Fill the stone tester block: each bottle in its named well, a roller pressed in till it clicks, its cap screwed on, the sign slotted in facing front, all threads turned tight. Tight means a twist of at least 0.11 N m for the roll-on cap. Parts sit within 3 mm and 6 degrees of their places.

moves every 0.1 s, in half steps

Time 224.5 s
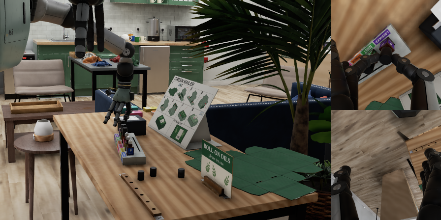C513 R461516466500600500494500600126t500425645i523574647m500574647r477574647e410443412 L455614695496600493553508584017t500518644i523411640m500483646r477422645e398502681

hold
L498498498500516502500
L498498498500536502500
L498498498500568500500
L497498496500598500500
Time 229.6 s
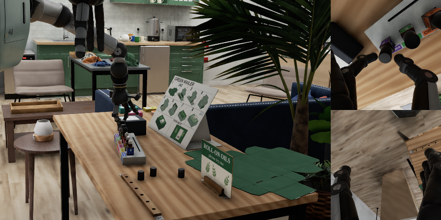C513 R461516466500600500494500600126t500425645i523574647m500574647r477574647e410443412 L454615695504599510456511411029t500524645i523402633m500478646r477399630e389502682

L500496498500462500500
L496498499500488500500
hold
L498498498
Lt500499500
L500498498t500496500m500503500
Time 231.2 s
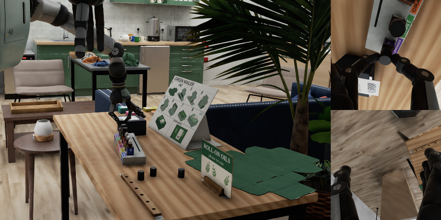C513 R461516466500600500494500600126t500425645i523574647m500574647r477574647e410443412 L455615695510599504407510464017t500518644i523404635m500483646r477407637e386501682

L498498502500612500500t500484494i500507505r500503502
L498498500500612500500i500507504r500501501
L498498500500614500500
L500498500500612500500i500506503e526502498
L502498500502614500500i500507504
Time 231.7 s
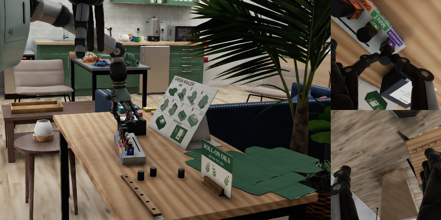C513 R461516466500600500494500600126t500425645i523574647m500574647r477574647e410443412 L454615695508599492424511564017t500518644i523414641m500483646r477411640e389502682

L502496500502614500500
L498500498500612502500i500506503
L500500498500614502500
L501498496500614500500
L501498496500612500500
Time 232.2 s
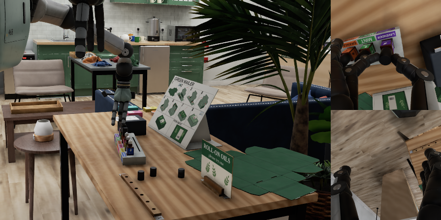C513 R461516466500600500494500600126t500425645i523574647m500574647r477574647e410443412 L455615696498599489521512597017t500518644i523421645m500483646r477411640e397504681

L500498498502614502500e535496491
L499498496502614500500
L499498496500614500500
L499498496500614502500
L499498496500614502500
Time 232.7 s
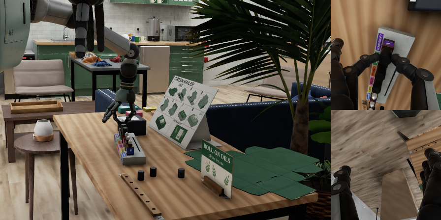C513 R461516466500600500494500600126t500425645i523574647m500574647r477574647e410443412 L455615696489599497595511527017t500518644i523421645m500483646r477411640e403503679

L499498494500612500500
L497498494500610500500
L497498496500612500500e492488503
L495498497500614500500
L495498497500612500500
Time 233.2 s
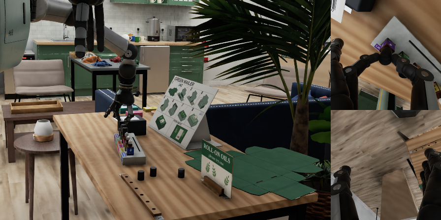C513 R461516466500600500494500600126t500425645i523574647m500574647r477574647e410443412 L455615695492599508569511429017t500518644i523421645m500483646r477411640e401500680

L495498497500604500500
L496498499500568500500
L498498498500526500500
hold
hold
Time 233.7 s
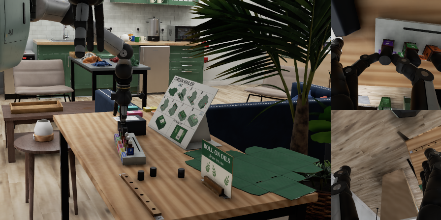C513 R461516466500600500494500600126t500425645i523574647m500574647r477574647e410443412 L455615695497599510525511404017t500518644i523421645m500483646r477411640e397499681

hold
hold
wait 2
L498496498502502500500t500492497m500513495
Lt500501500m500501500
Lm500499500
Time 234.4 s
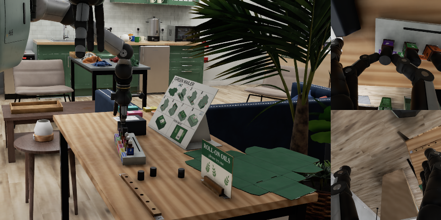C513 R461516466500600500494500600126t500425645i523574647m500574647r477574647e410443412 L455615695497599511524512404020t500519645i523421645m500481646r477411640e397499681

hold
L498498498500502498500t500501500m500500499
L498498498500500498500m500500499
L498498498500484500500t500504500m500497500
L498498498500462500500
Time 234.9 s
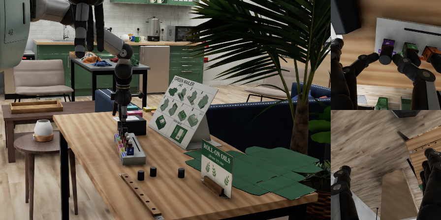C513 R461516466500600500494500600126t500425645i523574647m500574647r477574647e410443412 L455615695497599511532511406025t500521645i523421645m500479646r477411640e397499681

L498498498500430498500
L498498500500400498500t500502500i500488494r500494495e527502494
L500498500500388500500i500486492r500490493
L502496500500386500500t500501500i500483489r500490492
L498498500500386500500i500489492r500492493
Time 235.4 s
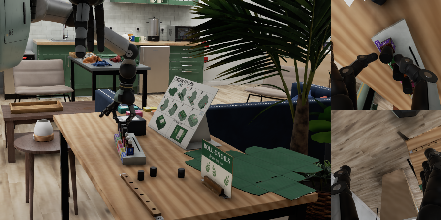C513 R461516466500600500494500600126t500425645i523574647m500574647r477574647e410443412 L455615695489599503596511474029t500524645i523406636m500478646r477402633e402501680

L498498500500386500500i500490492r500495496
L496498501500384500500i500493495r500497497
L496496503502386500500
L496496503500386498500
L496498501500384498500r500496496
